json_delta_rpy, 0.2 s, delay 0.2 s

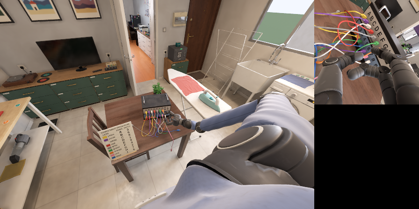R 679 -514 889, 90 21 -39, 43 -62 65, 0, tips 0 -20 168, 15 21 178, -15 -25 119. Base. Camera 123 -55 1738, 61 -39 -69, -54 -84 0

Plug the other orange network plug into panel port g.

{"arm": {"position": {"x": 0.4, "y": -0.3, "z": -0.6}, "rotation": {"roll": 0.3, "pitch": 0.5, "yaw": -0.3}}}
